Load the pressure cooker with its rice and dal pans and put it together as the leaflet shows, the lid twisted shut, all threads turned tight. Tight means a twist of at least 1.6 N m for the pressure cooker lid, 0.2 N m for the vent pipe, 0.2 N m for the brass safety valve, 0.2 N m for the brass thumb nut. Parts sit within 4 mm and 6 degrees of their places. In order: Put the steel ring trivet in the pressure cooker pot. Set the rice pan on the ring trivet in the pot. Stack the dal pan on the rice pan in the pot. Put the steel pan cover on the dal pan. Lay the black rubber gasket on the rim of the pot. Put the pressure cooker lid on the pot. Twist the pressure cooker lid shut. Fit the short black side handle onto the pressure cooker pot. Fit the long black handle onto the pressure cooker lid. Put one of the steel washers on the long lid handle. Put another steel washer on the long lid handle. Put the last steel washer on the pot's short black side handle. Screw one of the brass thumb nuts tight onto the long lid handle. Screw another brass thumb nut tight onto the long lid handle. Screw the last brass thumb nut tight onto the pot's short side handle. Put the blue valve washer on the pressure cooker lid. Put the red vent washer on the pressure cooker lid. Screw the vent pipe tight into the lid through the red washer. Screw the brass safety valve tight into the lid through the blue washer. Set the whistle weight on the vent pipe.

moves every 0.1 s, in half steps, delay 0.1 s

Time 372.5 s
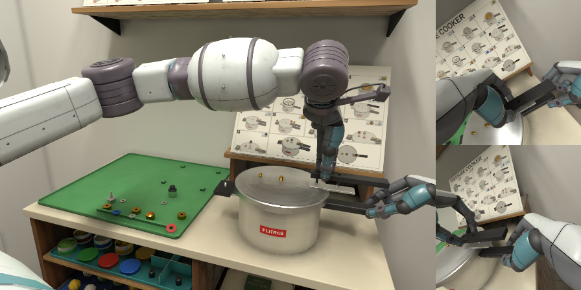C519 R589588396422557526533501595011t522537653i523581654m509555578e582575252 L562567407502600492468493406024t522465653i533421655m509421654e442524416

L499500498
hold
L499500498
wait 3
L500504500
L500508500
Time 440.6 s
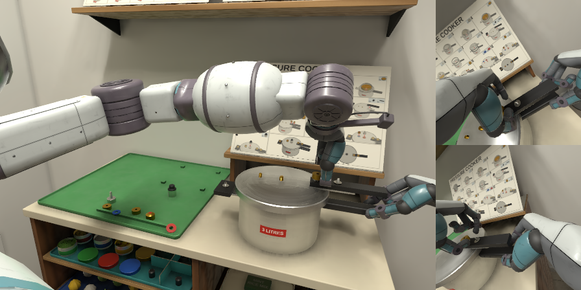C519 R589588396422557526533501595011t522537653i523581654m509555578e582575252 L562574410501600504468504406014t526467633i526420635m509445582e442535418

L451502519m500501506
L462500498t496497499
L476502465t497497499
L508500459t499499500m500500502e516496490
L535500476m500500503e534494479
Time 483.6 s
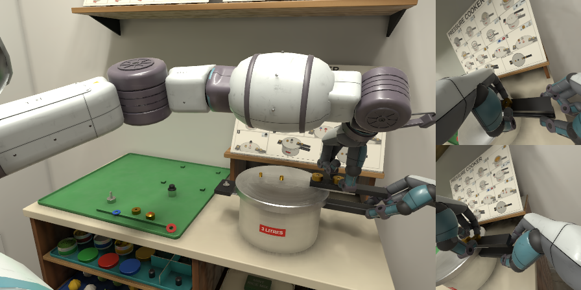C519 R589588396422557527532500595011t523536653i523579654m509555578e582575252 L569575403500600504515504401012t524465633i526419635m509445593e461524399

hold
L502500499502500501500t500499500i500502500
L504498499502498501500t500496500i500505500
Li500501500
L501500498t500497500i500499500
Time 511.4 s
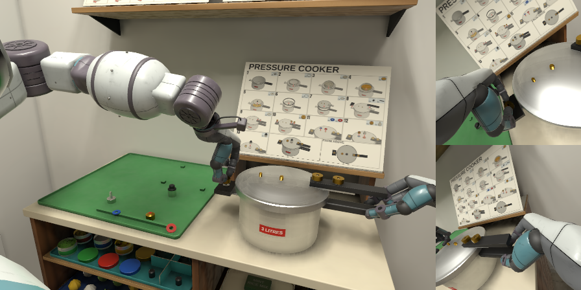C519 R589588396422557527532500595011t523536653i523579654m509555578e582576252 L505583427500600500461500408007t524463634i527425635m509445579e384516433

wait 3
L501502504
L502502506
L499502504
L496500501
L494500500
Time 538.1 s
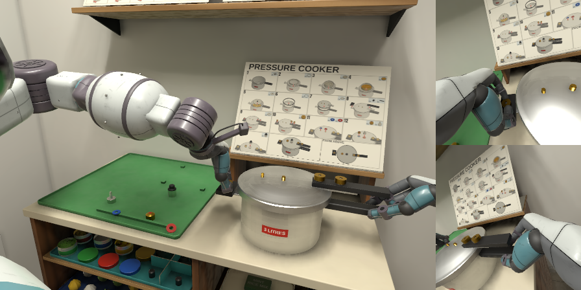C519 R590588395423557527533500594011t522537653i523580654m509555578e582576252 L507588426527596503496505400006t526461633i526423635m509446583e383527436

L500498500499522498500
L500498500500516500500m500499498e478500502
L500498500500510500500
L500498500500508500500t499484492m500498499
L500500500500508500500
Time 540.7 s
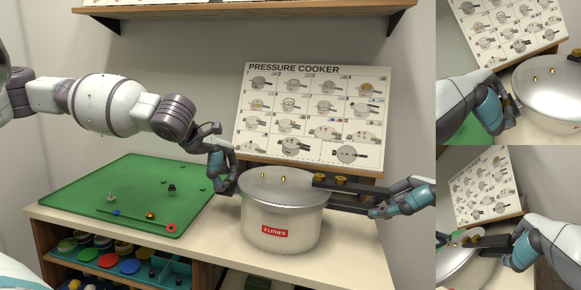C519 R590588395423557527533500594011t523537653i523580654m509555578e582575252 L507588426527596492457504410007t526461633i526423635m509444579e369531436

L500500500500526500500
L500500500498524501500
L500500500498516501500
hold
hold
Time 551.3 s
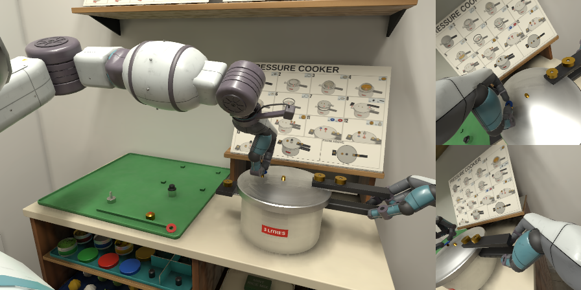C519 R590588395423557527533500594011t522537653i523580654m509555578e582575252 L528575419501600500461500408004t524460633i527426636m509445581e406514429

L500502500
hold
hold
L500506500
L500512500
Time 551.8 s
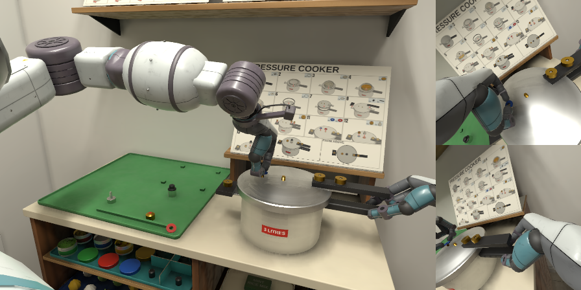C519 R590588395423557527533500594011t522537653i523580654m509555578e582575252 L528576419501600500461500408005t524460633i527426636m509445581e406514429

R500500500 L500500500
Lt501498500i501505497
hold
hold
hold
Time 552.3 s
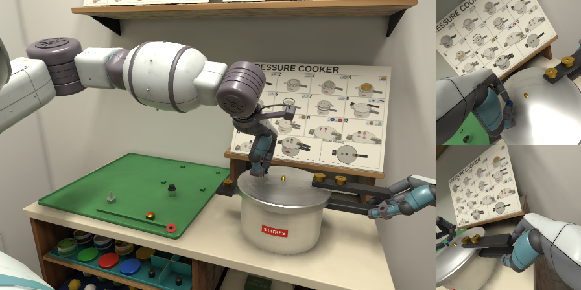C519 R590588395423557527533500594011t522537653i523580654m509555578e582575252 L528576419501600500461500408005t524460633i527426635m509445581e406514429

hold
L501502502
hold
L499502502
L496502501
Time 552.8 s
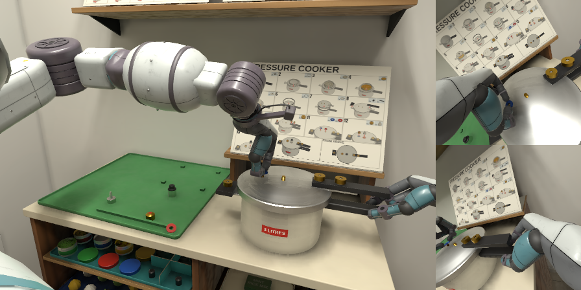C519 R590588395423557527533500594011t522537653i523580654m509555578e582575252 L528576420501600500461500408005t525461633i527427635m509445581e406514429

L496502499
L499502496
L501502496
L505500497
hold
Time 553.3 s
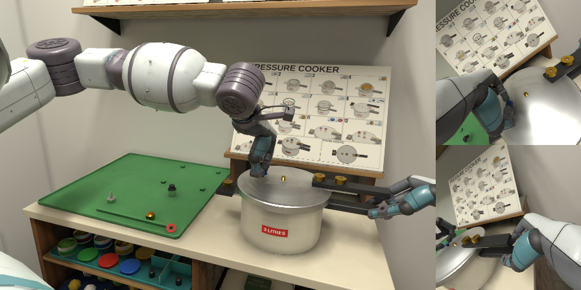C519 R590588395423557527533500594011t522537653i523580654m509555578e582575252 L527576419501600500461500408005t524461633i527427635m509445581e406514429

L506500500
L503500503
L501500504
hold
L499500498
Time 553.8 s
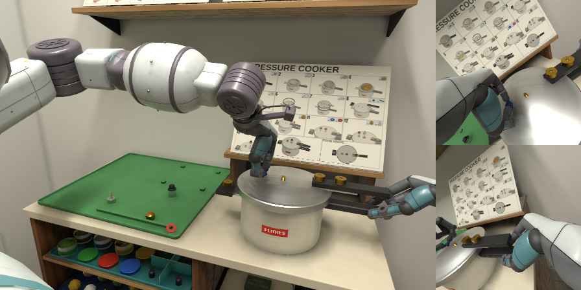C519 R590588395423557527533500594011t522537653i523580654m509555578e582575252 L528576420501600500460500408005t524462634i528428634m509445581e406514429

hold
hold
hold
L500502500
L500506500
Rt503529490i505470488 L500510500
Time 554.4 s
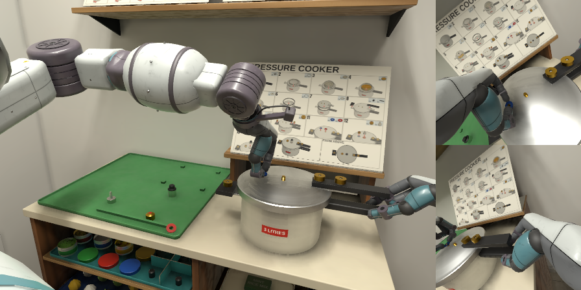C519 R590588395423557527533500594011t522537653i523580654m509555578e582575252 L528577419501600500461500408005t524462634i527428634m509445581e406515429

L500510500t501495498i500503499
L500510500
L500510500
L500508500
L500500500
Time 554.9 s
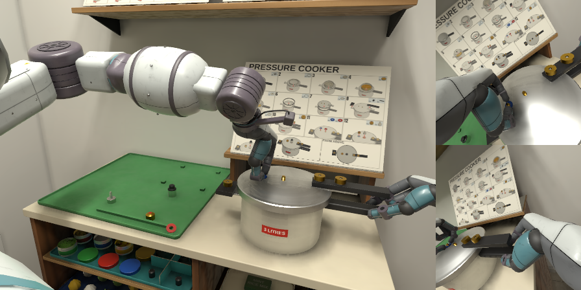C519 R590588395423557527533500594011t523537653i523580654m509555578e582575252 L528578419501600500460500408005t524462633i527427635m509445581e406516429

hold
R500500500
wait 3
Li500503499
Lt500498499i500501499
Lt500501500i500499500
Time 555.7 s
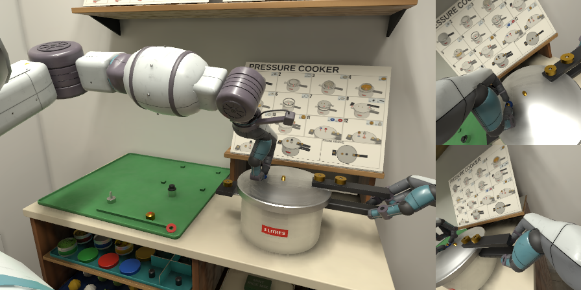C519 R590588395423557527533500594011t523536653i523580654m509555578e582575252 L528578419501600500461500408005t524462634i527427635m509445581e406516429

hold
Li500499500
Lt500502500i500498500
Lt500503500i500497500
Lt500506500i499493500m500500502
Lt500508500i498490500m500501506
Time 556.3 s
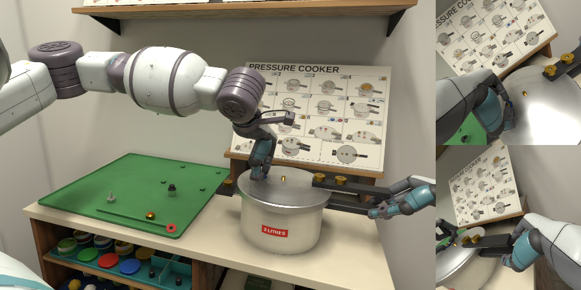C519 R590588395423557527533500594011t523536653i523580654m509555578e582575252 L528578419501600500461500408008t524464633i527425635m509445581e406516429

Lt500509500i498488500m500501508
Li499489500m500500507
Lt500502500i499492501m500500505
Li499495501
Lm500500502
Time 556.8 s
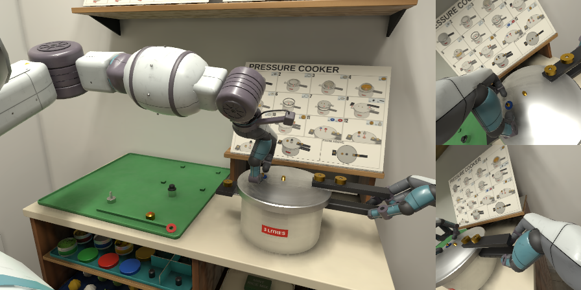C519 R590588395423557527533500594011t523536653i523580654m509555578e582575252 L528578419501600500460500408026t524473633i525409635m509446592e406516429

hold
L492484500501504502500
L479462499501510502500i500499501
L458456499500520500500i500502500
L437470498498530501500i500503500e412498517
L425484499498536501500e399504517
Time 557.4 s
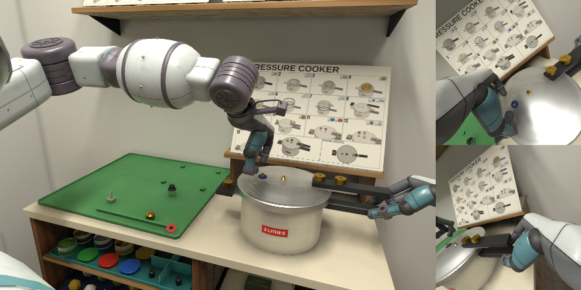C519 R590588395422557527533500594011t523536653i523580654m509555578e582575252 L522572419500600501451501413026t524473633i524409636m509446593e395514431

L425488497498538501500i500502500e395512516
L429496496498540501500e396522513
L435502499498540501500e405524509
L443514497498538501500e415528506
L449522497498538501500
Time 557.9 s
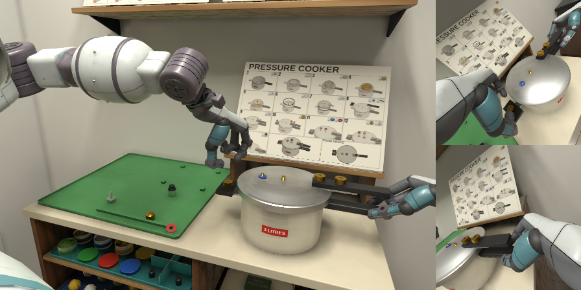C519 R590588395423557527533500594011t523536653i523580654m509555578e582575252 L503570418500600501425500434024t524473633i525411635m509446593e370519434

L454532498498538501500
L458538499498538501500
L462542498498540501500
L464544497498540501500e444536499
L465542499498538499500
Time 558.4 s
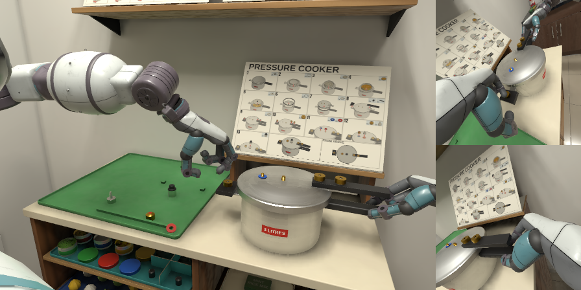C519 R590588395423557527533500594011t523536653i523580654m509555578e582575252 L492579418500600501407500464024t524473633i525411635m509446593e355529434

L463542500498538499500
L462544498498538501500
L464544497498538501500
L462544498499538502500
L458546499497538503500
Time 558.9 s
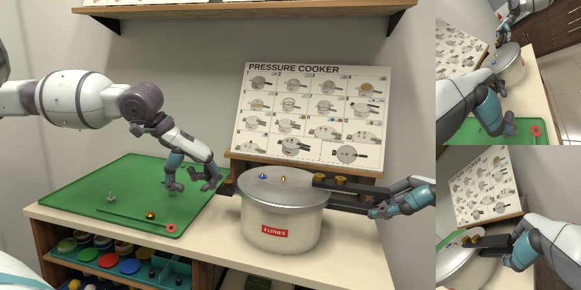C519 R590588395423557527533500594011t523536653i523580654m509555578e582575252 L484589417500600501400500495024t524473633i525411635m509446593e345537433

L452548498497536505500e467526492
L443550497500534508500e471520491
L443544497501528510500e471514491
L447538496501520512500
L464526497503512510500
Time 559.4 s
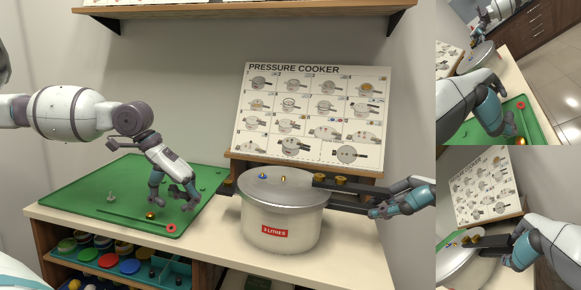C519 R590588395423557527533500594011t523536653i523580654m509555578e582575252 L469602416495600502404494527024t524473633i525411635m509446593e335544431

hold
hold
hold
hold
L499500496498490501500
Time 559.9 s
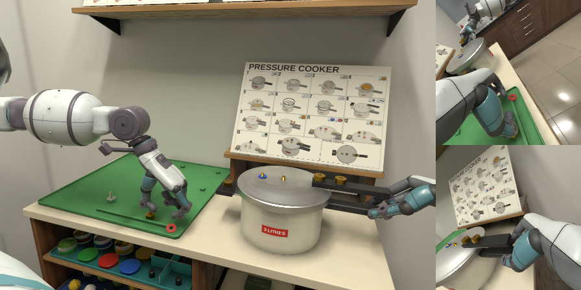C519 R590588395423557527533500594011t523536653i523580654m509555578e582575252 L466605416492600503405491531024t524473633i525411635m509446593e335544430

L498498492501478502500
L499498490501468502500
L499498488501464502500
L498500486501462502500
L498498486501462502500e498486499
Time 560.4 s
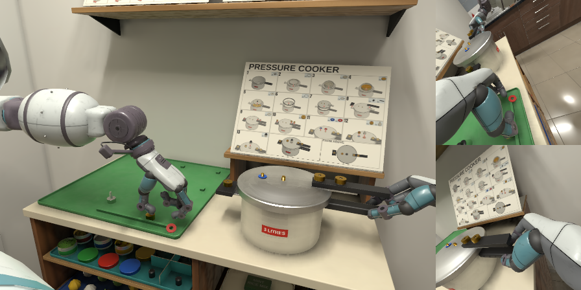C519 R590588395422557527533500594011t523536653i523580654m509555578e582575252 L466604414489599500401489508024t524473633i525411635m509446593e333543430

L499498488502462501500e502486499
L501496487502462501500e502486501
L499498488501462502500e507488502
L499498488501462502500
L498500486501462502500
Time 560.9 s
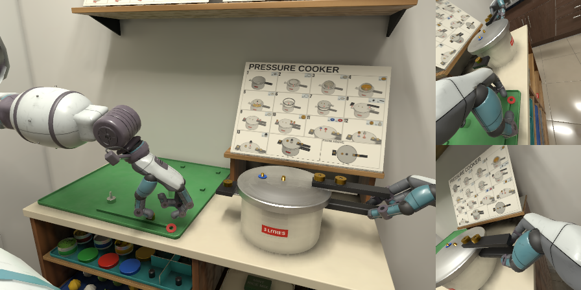C519 R590588395422557527533500594011t523536653i523580654m509555578e582575252 L465604410488599497404488473024t524473633i525411635m509446593e335539430

L501496487501462502500
L498498486501464502500
L499500488501464502500
L501502487501462502500e530490511
Re502502499 L503504489501462502500e535488507
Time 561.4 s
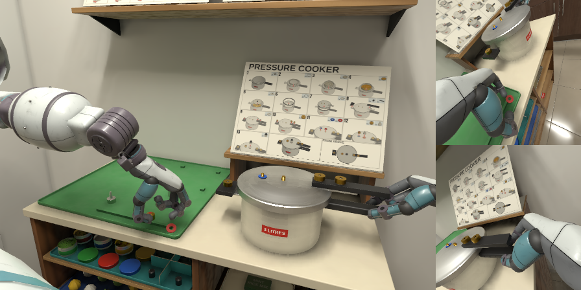C519 R590588395423557527533500594011t523536653i523580654m509555578e582575252 L465604407489599492419487443024t524473633i525411635m509446593e340538432

L506506490501462502500e536490511
Re498494499 L506506492500462500500e540492510
L503514489500462500500
L503512489501464502500
L507510494502472501500
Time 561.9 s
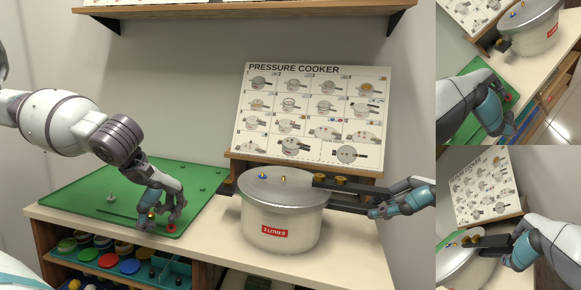C519 R590588395422557527533500594011t523536653i523580654m509555578e582575252 L466606404492599488441486421024t524473633i525411635m509446593e348538434

L505520495501482502500
L501516498
hold
hold
hold
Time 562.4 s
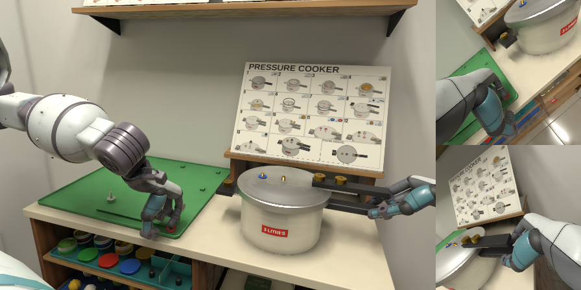C519 R590588395423557527533500594011t523536653i523580654m509555578e582575252 L467609403493599488453486413024t524473633i525411635m509446593e354539435

hold
L501504498
L503508497
L501510498
L500510500
L500510500
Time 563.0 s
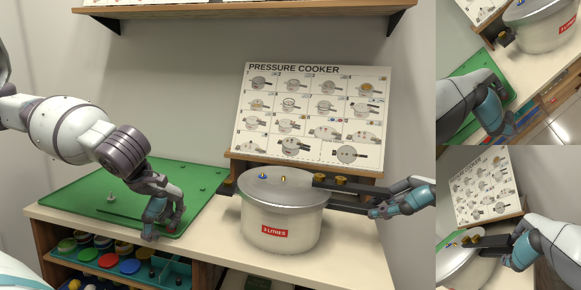C519 R590588395423557527533500594011t523536653i523580654m509555578e582575252 L467610403493599488453486413024t524473633i525411635m509446593e355540436

hold
L500498500i500499500
L498498501
hold
hold
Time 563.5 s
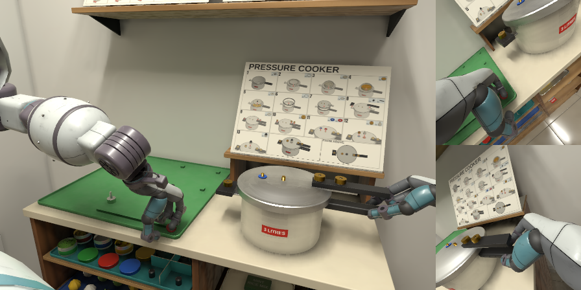C519 R590588395423557527533500594011t523536653i523580654m509555578e582575252 L467610403493599488453486413024t524473633i525411635m509446593e355540436

Rt501530489
hold
L502500499
L504502501
L508504500
L508504500
L508502498
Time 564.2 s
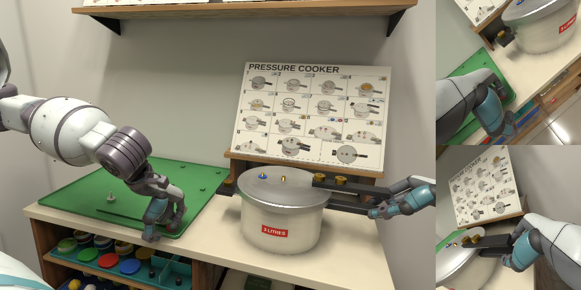C519 R590588395423557527533500594011t523536653i523580654m509555578e582575252 L469611403493599488453486413024t524473633i525411635m509446593e356540436

L506504498
L506502498
hold
L502502499
hold
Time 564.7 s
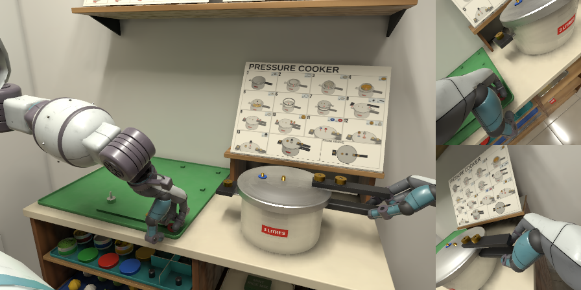C519 R590588395423557527533500594011t523536653i523580654m509555578e582575252 L470611403493599488453486413024t524473633i525411635m509446593e358541436

hold
L491486505
L478472510500498500500
L463476516
L456494520
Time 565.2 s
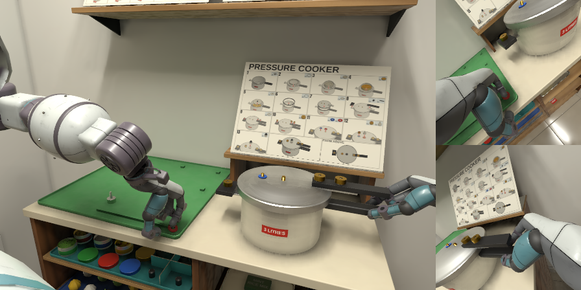C519 R590588395422557527533500594011t523536653i523580654m509555578e582575252 L466607404493599488454486412024t524473633i525411635m509446593e352539435

L469508515
L491514505
L510510497
L517504493e520492505
L519500493
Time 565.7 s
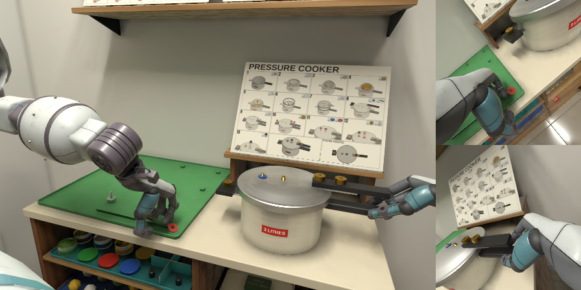C519 R590588395422557527533500594011t522536653i523580654m509555578e582575252 L464610406493599488454486412024t524473633i525411635m509446593e349541434

L519498493
L515490496
L515476500
L509480502
hold
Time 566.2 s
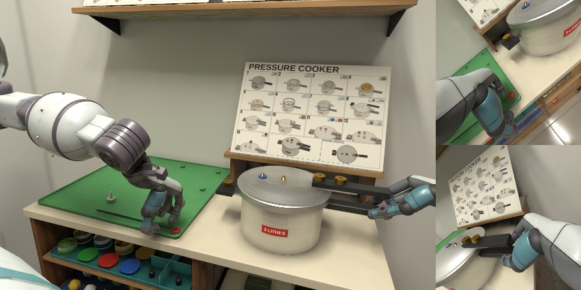C519 R590588395423557527533500594011t522536653i523580654m509555578e582574252 L467606405493599488454486412024t524473633i525411635m509446593e353539435

hold
Re502510501 L507508494499502498500
L513516488
L513520488
L511516493
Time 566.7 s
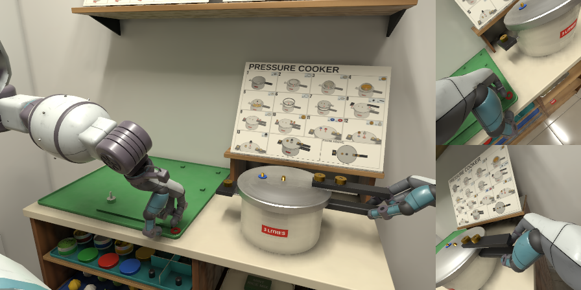C519 R590588395423557527533500594011t522536653i523580654m509555578e582575252 L469609403494599488453486413024t524473633i525411635m509446593e356541436

L503514497
hold
hold
hold
L500502500
L500506500
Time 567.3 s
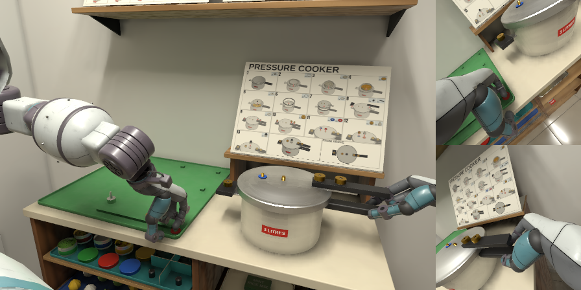C519 R590588395423557527533500594011t522536653i523580654m509555578e582575252 L470610403494599488453486413024t524473633i525411635m509446593e357542436

L500510500
L500510500
L500506500
L500500500
hold
Li500499501
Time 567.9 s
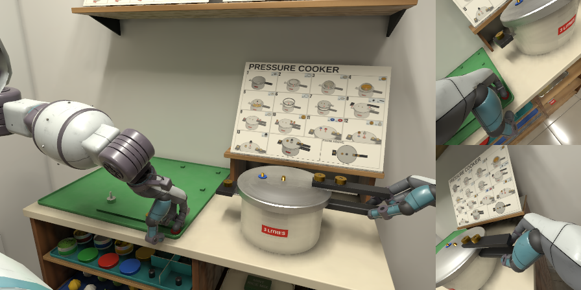C519 R590588395423557527533500594011t522536653i523580654m509555578e582575252 L470612403494599488453486413024t524473633i525411635m509446593e357543436

L500500500
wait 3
Li499500501
hold
hold
L501502502
L503502510
Rt502529490 L505504517i500499500
L508504521i499498500
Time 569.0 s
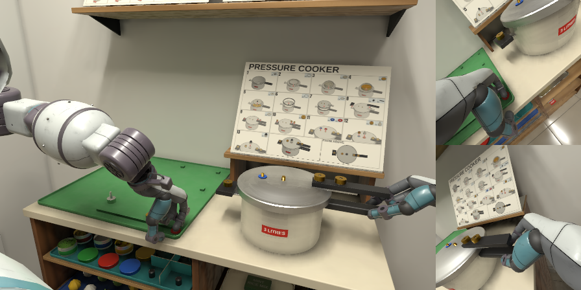C519 R590588395423557527533500594011t522536653i523580654m509555578e582575252 L470611404494599488453486413024t524473633i525412635m509446593e356543436

L508504521
L506504521
L502504522
L500504523i499497501
L500504523
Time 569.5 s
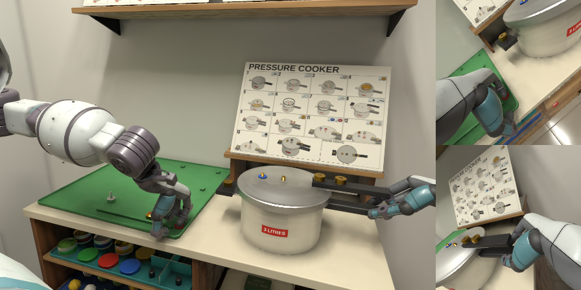C519 R590588395423557527533500594011t522536653i523580654m509555578e582575252 L472612409494599488453486413024t524473633i525412635m509446593e355544436

L502504522
L501504518
L499504513i499497502
hold
hold
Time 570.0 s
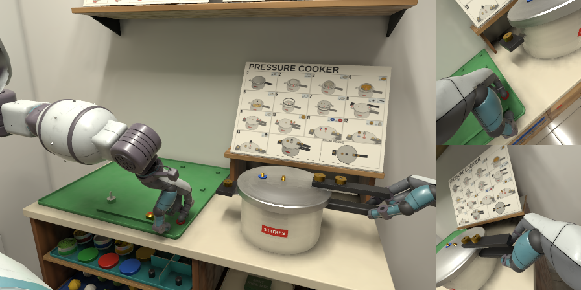C519 R590588395423557527533500594011t522536653i523580654m509555578e582575252 L472612414494599488453487413024t524473633i525411635m509446593e353544436

hold
L500506500
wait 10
L501488504504496499500t500498500i500501501
L502478508509488495500t500495500i501505500
L507484517513478494500t500499500i500502499
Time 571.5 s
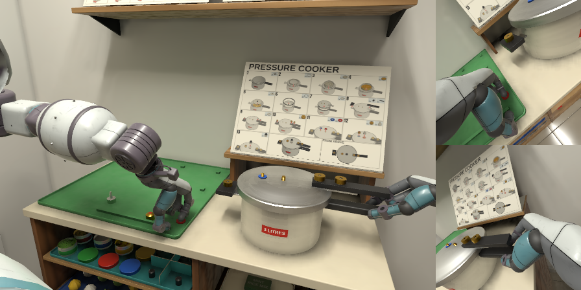C519 R590588395423557527533500594011t522536653i523580654m509555578e582575252 L472610414496599490455489411024t524472633i525411636m509446593e354544436

L508500523514470496500t500497499i500503498m500500498
L511508524512472499500t500499500i500502500m499500500
L507506519510478499500t500501500i500501500m500500501e532496504
L503504510506486500500t500499500i500503500m500500499
L501500504i500501500m500500501
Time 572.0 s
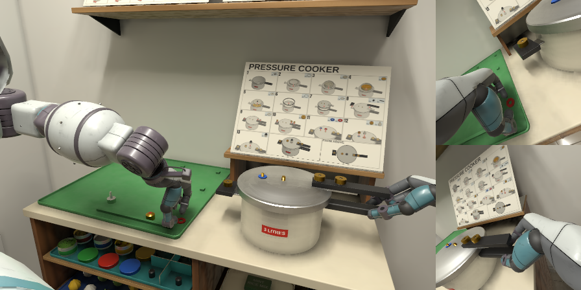C519 R590588395422557527533500594011t523536653i523580654m509555578e582575252 L474610420499600498473498404019t524469633i525415635m508446592e360544437

L500502500500500500500i500501500m500500499
Lm500500501
hold
hold
L502502499
L505504503
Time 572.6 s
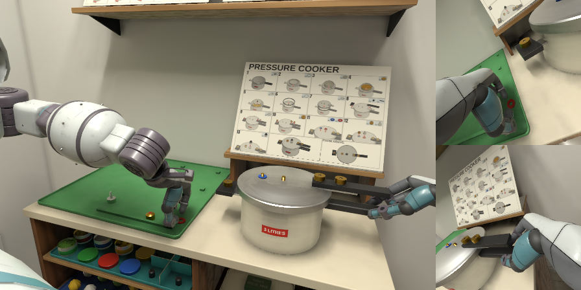C519 R590588395423557527533500594011t523536653i523580654m509555578e582575252 L474610420500600499476499403016t524468633i526416635m508446593e361544437

L507506504
L507508504502500499500
L505510503
L502510501
L501510502
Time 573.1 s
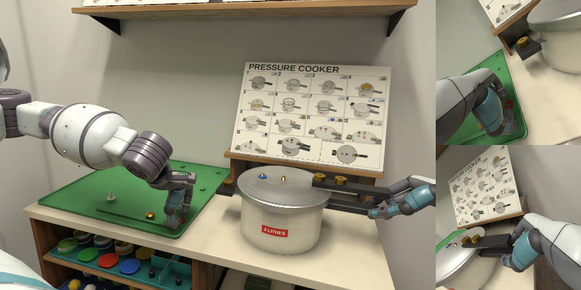C519 R590588395423557527533500594011t523536653i523580654m509555578e582575252 L475612421500600500476500403017t524468633i526416635m508446593e363545437

L500510500
L500508500
L500500500
Li500499501
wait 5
Lt500497500i500503500
Lt500495500i501505500
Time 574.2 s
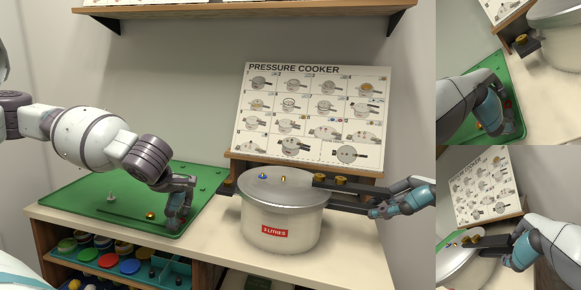C519 R590588395423557527533500594011t523536653i523580654m509555578e582575252 L475613421500600500476500403016t524468633i526416635m508446593e363546437

hold
Li501505500
Li500504500
Lt500499500i500504500
Lt500502500i499500500
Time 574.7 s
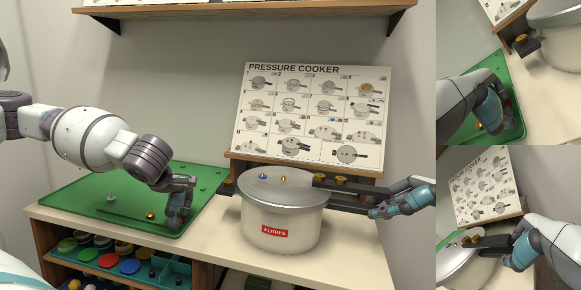C519 R590588395423557527533500594011t523536653i523580654m509555578e582575252 L475613421500600500476500403009t524463633i527423635m508446593e363546437

L500502500t500499499i500502499m500500498
Lm500501496
Lt500497499i500503499
Li500503499m500500496
Lt500497499m500500496
